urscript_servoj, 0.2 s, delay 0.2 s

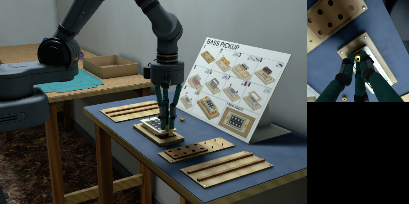R joints -1 38 26 115 -12 45 -149, 481 -199 55, 0 0 -100, -99 -17 0, 14. Torso joints 733. Base. Camera -88 -1172 493, 45 84 -31, 88 -47 -1
servoj([-0.0187, 0.6717, 0.4618, 2.0081, -0.2013, 0.7806, -2.5975])
rq_move(227)
set_torso([0.733])
set_base([0.000, 0.000, 0.0000])

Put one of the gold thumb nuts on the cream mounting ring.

servoj([-0.0286, 0.6848, 0.4642, 2.0034, -0.2023, 0.7834, -2.5226])
rq_move(207)
